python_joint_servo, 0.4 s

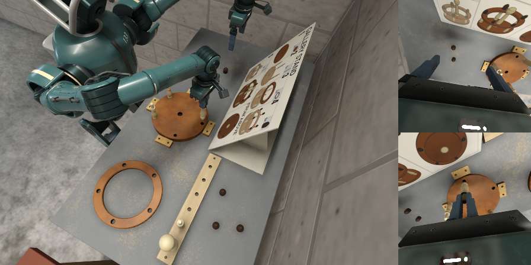R joints 121 5 -111 81 -56 80 -103, 449 29 171, 0 -1 -100, -16 -99 1, 10. L joints 122 57 -99 91 -72 108 -144, 449 329 250, -1 0 -100, 0 -100 0, 110. Torso joints 421. Base. Camera 637 -426 820, -20 45 -87, 90 44 2
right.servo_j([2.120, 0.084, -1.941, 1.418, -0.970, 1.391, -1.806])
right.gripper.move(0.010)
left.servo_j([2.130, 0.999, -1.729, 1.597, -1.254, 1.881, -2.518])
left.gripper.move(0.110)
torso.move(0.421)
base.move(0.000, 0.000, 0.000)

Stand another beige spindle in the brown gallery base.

right.servo_j([2.063, 0.074, -1.973, 1.457, -1.022, 1.319, -1.771])
right.gripper.move(0.000)
